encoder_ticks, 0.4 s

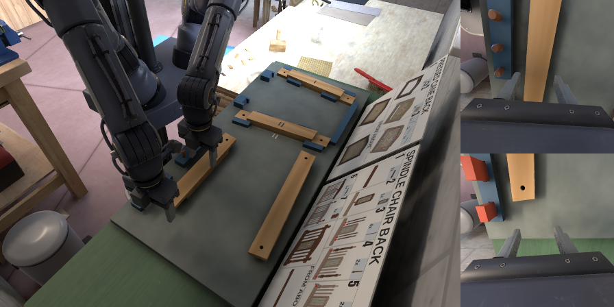R joints 19 25 -15 101 -16 45 -116, 402 -437 104, 0 0 -100, 100 8 0, 60. L joints -42 72 20 70 -36 62 -14, 377 -231 81, 0 0 -100, 100 3 0, 60. Torso joints 528. Base. Camera 751 -663 719, -37 56 -74, 84 54 0
2267,2336,1881,3192,1871,2561,726,60,1573,2867,2275,2840,1634,2755,1892,60,528,0,0,2048

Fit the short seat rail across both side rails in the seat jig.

2267,2336,1881,3192,1872,2561,726,60,1570,2878,2277,2834,1629,2751,1877,60,528,0,0,2048
